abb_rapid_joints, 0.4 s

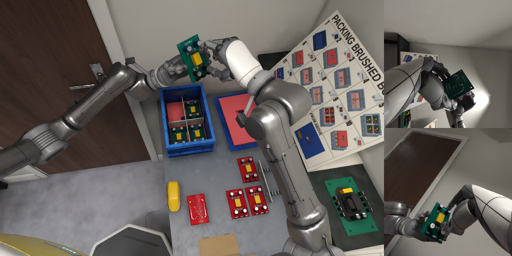R joints 27 59 -1 125 92 -37 -8, 620 -224 1328, 45 65 -61, 38 48 79, 20, tips 14 25 134, 16 76 135, 7 47 80, -11 44 72. L joints 45 7 -27 84 134 -26 35, 648 -184 1291, -33 -66 68, -84 53 10, 66, tips 12 -10 134, 25 -92 135, 7 -93 135, -11 -93 131. Torso joints 854. Base. Camera 187 -297 1766, 47 12 -88, 25 -97 0
T_ROB_R: MoveAbsJ [26.6,59.0,-1.1,124.6,92.2,-37.4,-7.5], vmax, fine, tool0;
T_ROB_R: g_MoveTo 20.3;
T_ROB_R: Set_thumb [14.4,24.9,133.8];
T_ROB_R: Set_index [16.1,76.0,134.8];
T_ROB_R: Set_middle [7.1,46.6,79.8];
T_ROB_R: Set_ring [-10.6,43.7,71.5];
T_ROB_L: MoveAbsJ [44.8,7.2,-27.2,84.0,134.0,-26.4,34.7], vmax, fine, tool0;
T_ROB_L: g_MoveTo 65.9;
T_ROB_L: Set_thumb [12.0,-10.2,133.8];
T_ROB_L: Set_index [24.8,-91.9,135.2];
T_ROB_L: Set_middle [6.8,-92.7,135.2];
T_ROB_L: Set_ring [-11.1,-92.6,131.4];
Set_torso [854.4];
Set_base [0.0,0.0,0.0];

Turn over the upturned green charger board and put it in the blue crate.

T_ROB_R: g_MoveTo 20.0;
T_ROB_R: Set_thumb [13.9,24.8,133.8];
T_ROB_R: Set_index [15.9,75.6,134.7];
T_ROB_R: Set_middle [7.0,46.8,80.1];
T_ROB_R: Set_ring [-10.6,43.7,71.6];
T_ROB_L: MoveAbsJ [44.8,7.4,-27.4,84.4,134.0,-26.0,35.0], vmax, fine, tool0;
T_ROB_L: g_MoveTo 51.3;
T_ROB_L: Set_thumb [12.0,-18.3,133.6];
T_ROB_L: Set_index [24.9,-87.1,135.2];
T_ROB_L: Set_middle [6.8,-89.9,134.5];
T_ROB_L: Set_ring [-12.1,-91.6,131.4];
Set_base [-0.1,-0.1,0.0];
